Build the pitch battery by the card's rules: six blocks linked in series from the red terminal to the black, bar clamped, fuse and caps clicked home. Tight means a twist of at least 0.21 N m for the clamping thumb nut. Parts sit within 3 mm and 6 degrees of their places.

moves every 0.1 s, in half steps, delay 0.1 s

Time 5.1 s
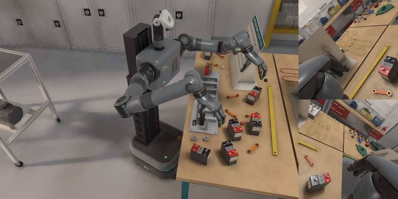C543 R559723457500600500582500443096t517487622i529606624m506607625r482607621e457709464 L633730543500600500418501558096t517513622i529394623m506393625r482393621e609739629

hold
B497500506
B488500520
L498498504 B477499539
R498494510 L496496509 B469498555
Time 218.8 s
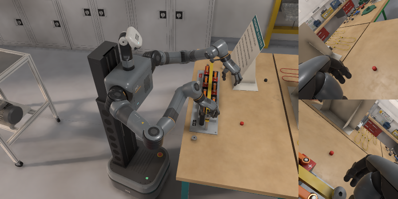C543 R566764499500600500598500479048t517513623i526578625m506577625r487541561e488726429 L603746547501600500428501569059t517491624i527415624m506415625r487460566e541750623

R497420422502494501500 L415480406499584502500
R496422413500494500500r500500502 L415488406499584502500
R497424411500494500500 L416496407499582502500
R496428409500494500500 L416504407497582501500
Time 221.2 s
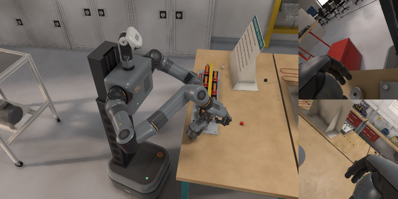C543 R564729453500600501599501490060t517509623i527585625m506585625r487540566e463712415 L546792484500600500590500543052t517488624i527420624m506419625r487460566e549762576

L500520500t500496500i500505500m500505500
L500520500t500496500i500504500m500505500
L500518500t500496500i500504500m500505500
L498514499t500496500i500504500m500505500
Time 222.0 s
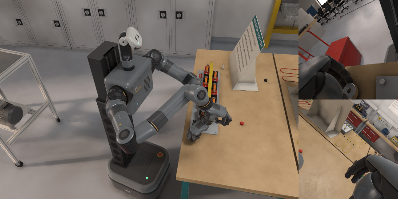C543 R564729452500600501599501490060t517509623i527585625m506585625r487540566e463712415 L546799484500600500590500543030t517478624i526431624m506432625r487460566e547763576

Lt499500500i500504500m500503500
Lt500496499i500501500m500502499
Lt501488497i500503499m500505498r500500498
Lt502481495i500506498m500507497r500500497
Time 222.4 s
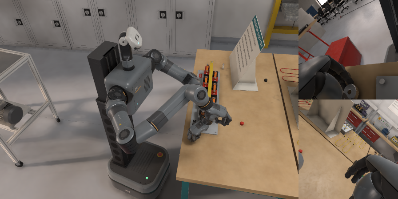C543 R564729452500600501599501490060t517509623i527585625m506585625r487540566e463712415 L546799484500600500590500543026t517477624i525434625m506435625r487460566e547763576

Lt502481495i499508498m500508497r500500497
Li499509497m500510496r500500497
L500494500r500500497
L499472502r500500497
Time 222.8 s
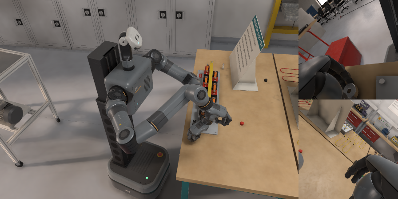C543 R564729452500600501599501490060t517509623i527585625m506585625r487540566e463712415 L547799484500600500590500543023t517474623i525433624m506435625r487460563e547763576

L501444503t501482495i499508498r500500497
L503412512499496502500
L507390525500490500500r500499498
L514386543500484500500
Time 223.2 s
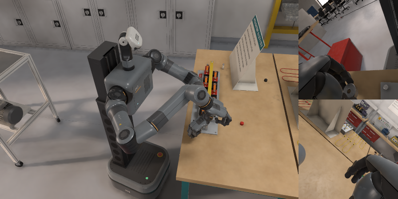C543 R564729452500600501599501490060t517509623i527585625m506585625r487540566e463712415 L547791485500600500590500543023t517474623i525434624m506435625r487460560e550760576

L521392562500478500500
L526408581502472501500t502482495r500499498
L530422596501466503500
L534438607501462503500
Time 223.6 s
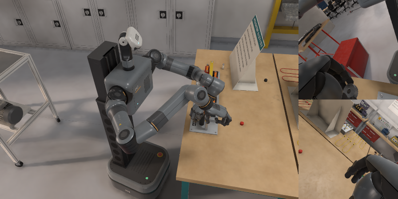C543 R564729452500600501599501490060t517509623i527585625m506585625r487540566e463712415 L551765497501600499582500557023t517474623i525434624m506435625r487459558e553754587

L535450614502460501500
L538464619502458501500
L539474620502456501500
L539484622502456501500
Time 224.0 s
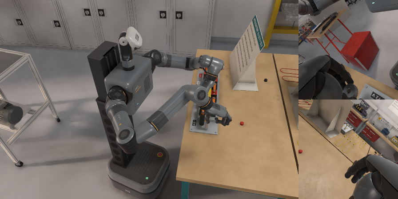C543 R564729453500600501599500490060t517509623i527585625m506585625r487540566e463712415 L558753521501600499562501579023t517474623i525434624m506435625r487458556e549752609

L539490622501456503500
L540496622501456503500
L540500624502456501500
L540504624502456501500
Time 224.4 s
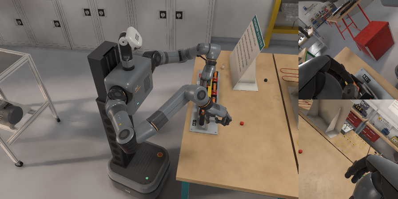C543 R564729453500600501599500490060t517509623i527585625m506585625r487540566e463712415 L566750547500600498533502594023t517474623i525434624m506435625r487458556e535751630

L540508624502456501500
L541514625504456502500
L541516625504456502500e432498540
L540518622502456501500e436496536
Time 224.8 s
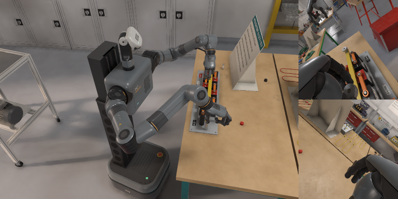C543 R564729453500600501599500490060t517509623i527585625m506585625r487540566e463712415 L574751570500600498505502600023t517474623i525434624m506435625r487458556e519755641

L540520624503456499500
L540522624502456501500
L540526622502456501500
L540528622502456501500
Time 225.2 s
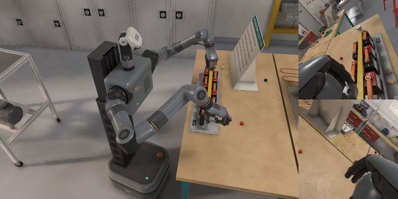C543 R564729453500600501599500490060t517509623i527585625m506585625r487540566e463712415 L583755599500600498469502595023t517474623i525434624m506435625r487458556e508756646

L538530623502456501500
L539532622503456499500
L536532616503458499500
L529528598502464501500
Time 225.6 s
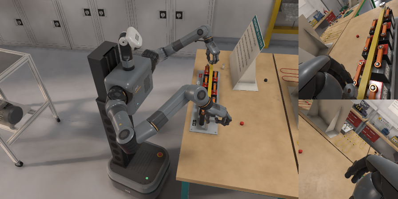C543 R564729453500600501599500490060t517509623i527585625m506585625r487540566e463712415 L591760621500600498444502583023t517474623i525434624m506435625r487458556e503757647

L523524573502474501500
L513514541503486499500
hold
L499502502
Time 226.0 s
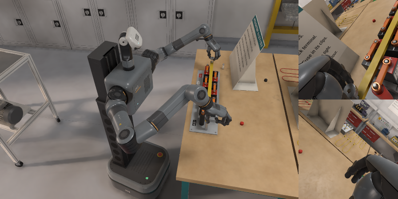C543 R564729453500600501599501490060t517509623i527585625m506585625r487540566e463712415 L597765640500600499426501568023t517474623i525434624m506435625r487458556e502757647

hold
Lt503482495i499509498r500499500
hold
hold
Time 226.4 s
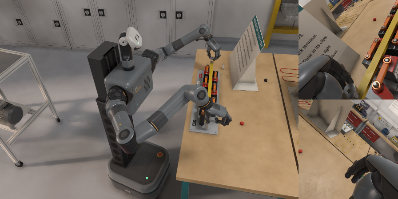C543 R564729453500600501599501490060t517509623i527585625m506585625r487540566e463712415 L597766640501600499426501568023t517474623i525434624m506435625r486458556e502757647

hold
L499500502
hold
L500500500
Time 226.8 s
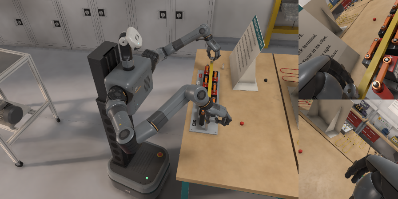C543 R564729453500600501599501490060t517509623i527585625m506585625r487540566e463712415 L597766640501600499426501568023t518474623i525434624m506435625r486457556e502757647

hold
L498504499
L497510501
L498516499
L503516499
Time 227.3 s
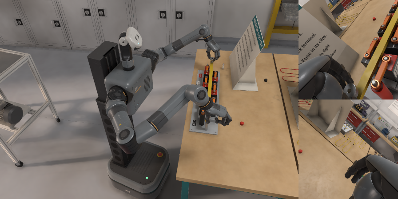C543 R564729453500600501599501490060t517509623i527585625m506585625r487540566e463712415 L597767640501600499426501567023t518474623i525434624m506435625r486457556e501757647

L504516500
L504514500
L503510499
hold
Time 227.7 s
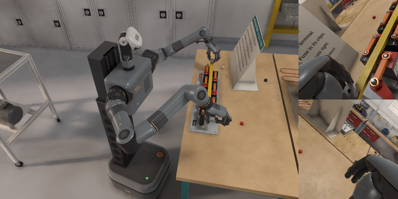C543 R564729453500600501599500490060t517509623i527585625m506585625r487540566e464712415 L598770640501600499426501567022t518474623i525434624m506436624r486457556e501758646

hold
hold
L502500501
hold
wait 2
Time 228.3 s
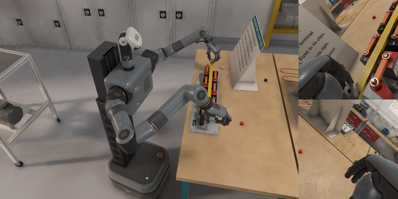C543 R564729453500600501599500490060t517509623i527585625m506585625r487540566e464712415 L598770640501600499426501568022t518474623i525434624m506436624r486457556e501758646

R501514522499480497500t500496500i500505500m500505500 L500502500t500489497i500505498m500505498
R502530546500458496500t500492500i501508500m500508500 L500504500t500498500i500501500m500501500
R501548568501438492500t500493500 Lt500501500i500499500m500499500
R502558586502424490500 L500502500t500501500i500498500m500499500
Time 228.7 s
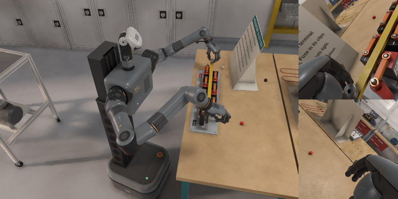C543 R564732457501600500600499505068t517505624i527589625m506589625r487540566e463714415 L598770640501600499426501568024t518475623i525434624m506436624r486457556e501758646

R502566595505418489500 L500500500t500501500i500498500m500498500
R501566597507416490500 L500496500t500502500i500497500m500497500
R502566595508416492500 L500482500t500507500i501493500m500490500r500501503
R503564593510416493500 L501468498497498497500t500512500i501488500m500486500r500502506
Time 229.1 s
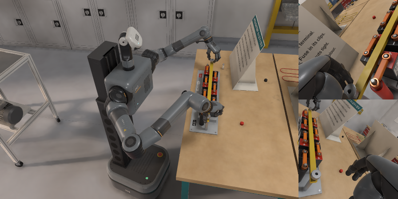C543 R565747479507599507575490565075t517501624i528593625m506593625r487540566e467724416 L598770640501600499426501567030t518478624i526430624m506432625r486457556e501758646

R503564593511416494500 L506468496491492490500t500515500i501484500m500483500r500503507
R505562589511418494500 L509476495486484483500t499516500i502483500m500483500r500501506
R504550576509432495500 L509486495483482479500m500488500r500500504
R502536555505452498500 L506494496485484480500r500500503
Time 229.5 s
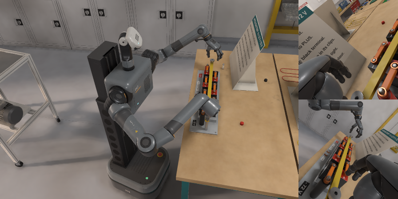C543 R565760499504598519524481595075t517501624i528593625m506593625r487540566e482736426 L599764639510599492422513561068t517496624i527411625m506411625r487460564e501760646

R501520529503474499500 L502498496490492487500
R499506508
Re499494497 L501498498500500500500
hold
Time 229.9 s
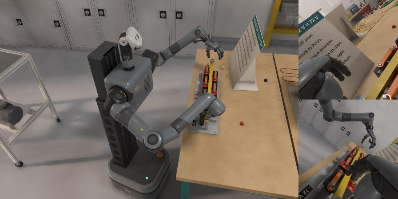C543 R565764505501598521508479597075t517501624i528593625m506593625r487540566e489739433 L600763639518598487420522556075t516499624i528408624m506408625r487460567e498765643

L500500500
R500502500 L500502500
R501510503 L502510496
R501520503 L505518493
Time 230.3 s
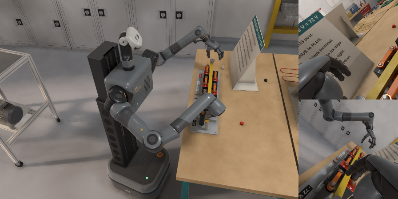C543 R565764505501598521508479597075t517501624i528593625m506593625r487540566e488738432 L600763639518598487420522556075t516499624i528408624m506408625r487460567e498765643

R501526503 L505524493
R498526505 L505524498
R488516517 L519516502
R478504530 L535504504
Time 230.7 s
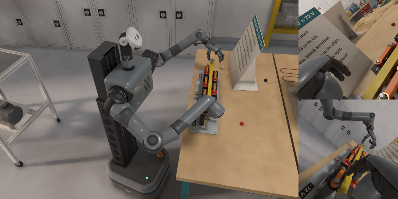C543 R566769505501598521508479597075t517501624i528593625m506593625r487540566e488741433 L601768637517598487420522556075t516499624i528408624m506408625r487460567e498766642

R482500536 L540500498
R493500536t501504501 L536502487t500494501
R509500534t500506501 L528500475t501491501
R523500527t498508501 L517500466t504489501
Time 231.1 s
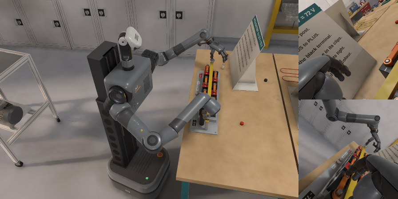C543 R562769512501598520508480598081t519495623i528593625m506593625r487540566e488742433 L608768638517598488420521556082t513506622i528408624m506408625r487460567e503764642

R534502513t494509501 L500500461t507489502
R539502495t493506500 L484502462t511491502
R534502478t491500499 L471500472
R522502466t491494499e505492502 L463500490t511504500
